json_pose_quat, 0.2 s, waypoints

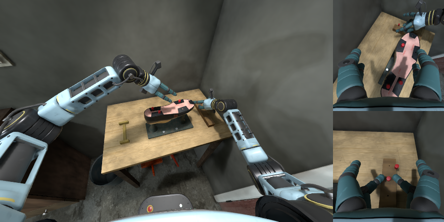R 651 -291 66, 76 19 -63, 25 -97 0, 112, tips 19 -67 131, 19 66 131, -19 17 131, -19 -17 131. L 565 -23 255, 40 -53 -75, -80 -61 1, 112, tips 19 66 131, 19 -66 131, -19 -66 131, -19 65 131. Base. Head -5 49. Camera 132 -7 598, 66 -5 -75, -8 -100 0
{"right": {"position": [0.651, -0.291, 0.066], "rotation": [0.052, -0.895, -0.112, -0.429], "gripper": 0.112, "thumb": [0.019, -0.067, 0.131], "index": [0.019, 0.066, 0.131], "middle": [-0.019, 0.017, 0.131], "ring": [-0.019, -0.017, 0.131]}, "left": {"position": [0.565, -0.023, 0.255], "rotation": [0.160, 0.838, -0.414, 0.318], "gripper": 0.112, "thumb": [0.019, 0.066, 0.131], "index": [0.019, -0.066, 0.131], "middle": [-0.019, -0.066, 0.131], "ring": [-0.019, 0.065, 0.131]}, "base": [0.000, 0.000, 0.000], "head": [-0.082, 0.849]}

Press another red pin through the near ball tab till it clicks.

{"right": {"position": [0.651, -0.290, 0.055], "rotation": [0.053, -0.896, -0.112, -0.426], "gripper": 0.111, "thumb": [0.019, -0.066, 0.132]}, "left": {"position": [0.565, -0.024, 0.255], "ring": [-0.019, 0.065, 0.132]}}
